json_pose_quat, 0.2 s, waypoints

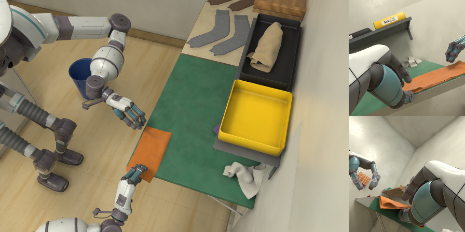R 767 -133 823, 18 93 -31, 5 30 95, 20, tips 21 33 154, 29 73 155, 6 74 155. L 671 56 841, 62 -27 -74, -76 0 -65, 20, tips 21 -38 153, 30 -78 155, 6 -78 154. Base. Camera 1062 -535 1918, -19 53 -83, 95 32 -1
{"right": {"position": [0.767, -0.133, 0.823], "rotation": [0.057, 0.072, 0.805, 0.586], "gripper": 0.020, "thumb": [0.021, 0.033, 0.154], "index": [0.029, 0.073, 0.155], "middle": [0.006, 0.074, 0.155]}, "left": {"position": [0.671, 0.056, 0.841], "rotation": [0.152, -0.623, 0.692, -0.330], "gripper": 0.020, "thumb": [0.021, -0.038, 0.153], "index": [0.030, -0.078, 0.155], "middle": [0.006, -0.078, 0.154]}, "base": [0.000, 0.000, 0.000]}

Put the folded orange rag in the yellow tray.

{"right": {"position": [0.767, -0.131, 0.824], "rotation": [0.057, 0.072, 0.804, 0.588], "gripper": 0.008, "thumb": [0.021, 0.041, 0.153], "index": [0.030, 0.068, 0.155], "middle": [0.006, 0.069, 0.155]}, "left": {"position": [0.670, 0.056, 0.841], "thumb": [0.022, -0.037, 0.153], "middle": [0.006, -0.078, 0.155]}}
